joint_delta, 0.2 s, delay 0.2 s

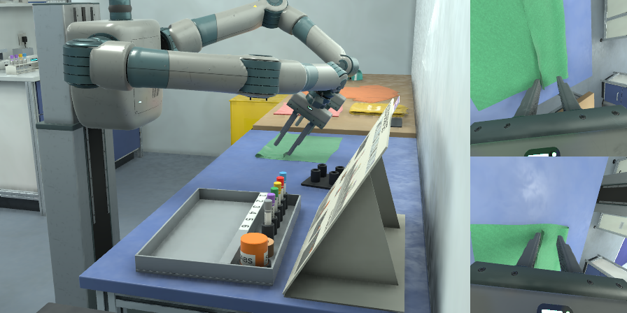R joints 86 -7 -96 63 -60 93 -17, 499 160 36, -54 3 -84, -84 5 54, 38. L joints -65 136 33 84 127 -86 -74, 513 450 35, -54 3 -84, -84 5 54, 38. Torso joints 611. Base. Camera 816 -1477 472, -27 92 -27, 96 27 -1

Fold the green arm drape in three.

R541508482531429452513500 L530483516522455583519500 B500500500
